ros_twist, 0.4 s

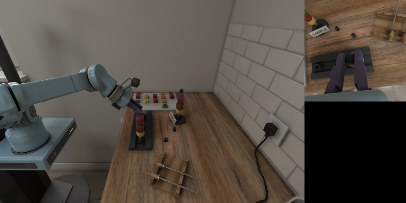R 617 -73 184, 75 1 -66, 0 -100 0, 17. Camera 669 -560 503, 0 87 -50, 100 0 1

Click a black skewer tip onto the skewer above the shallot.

twist: {linear: {x: 0.000, y: 0.000, z: 0.017}, angular: {x: 0.00, y: 0.00, z: 0.00}}
gripper: {position: 0.000}
